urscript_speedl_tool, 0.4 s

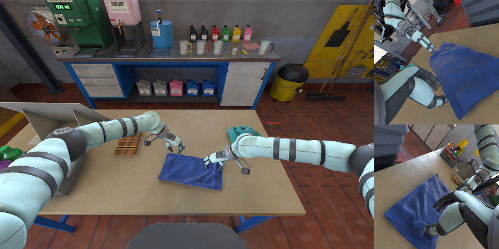R 120 597 303, 0 100 0, -99 0 17, 42, tips 12 12 105, 18 67 105, 3 67 106. L -59 603 394, 0 100 -1, -99 0 17, 24, tips 13 -21 104, 18 -58 105, 3 -58 105. Base. Head 0 45. Camera 1504, 0 72 69, 100 0 0

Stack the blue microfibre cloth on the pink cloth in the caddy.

speedl(in_tool([0.065, 0.067, -0.017, 0.00, 0.00, 0.00]), a=5) # right
rq_move(115) # right
set_thumb([0.000, 0.000, 0.000]) # right
set_index([0.000, 0.003, 0.000]) # right
set_middle([0.000, 0.000, 0.000]) # right
speedl(in_tool([0.003, -0.076, -0.018, 0.00, 0.00, 0.00]), a=5) # left
rq_move(154) # left
set_thumb([0.000, 0.007, 0.000]) # left
set_index([0.000, -0.011, 0.000]) # left
set_middle([0.000, -0.007, 0.000]) # left
set_base([0.000, 0.000, 0.000])
set_head([0.00, 0.00])
